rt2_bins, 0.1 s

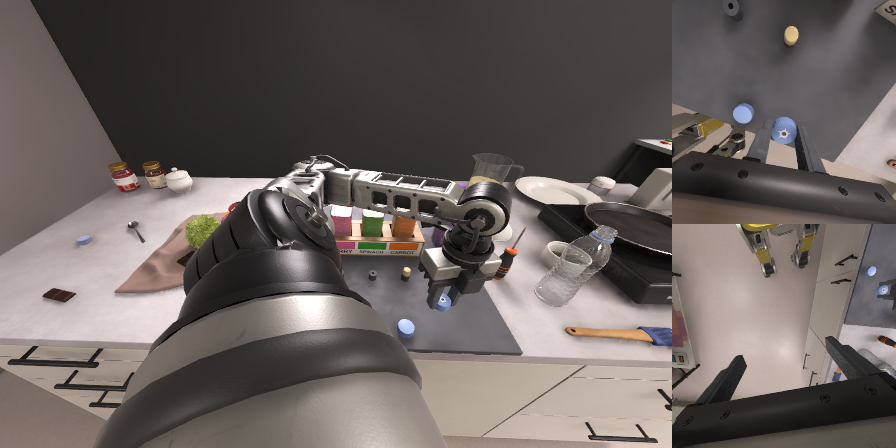R 340 -72 380, 0 0 -100, 0 100 0, 110. L 336 287 79, 0 0 -100, 99 -13 0, 31. Base. Head 74 37. Camera 65 84 463, 22 77 -60, 96 -28 0

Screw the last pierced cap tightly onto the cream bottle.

0 128 128 128 128 128 128 0 121 137 142 128 128 143 207 128 128 128 128 128
